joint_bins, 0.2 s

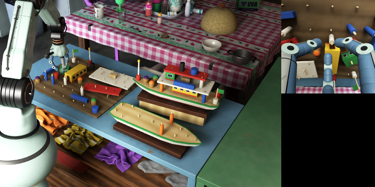R joints -25 28 105 -4 42 -33, 439 203 127, 0 -1 -100, 49 87 0, 29, tips 0 -22 146, 20 11 147, -19 11 147. Torso joints 310. Base. Camera -726 -1010 1124, 70 43 -57, 54 -84 3

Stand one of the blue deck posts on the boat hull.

111 140 112 126 132 148 52 128 128 128 128 128 128 128 128 128 128 128 128 128
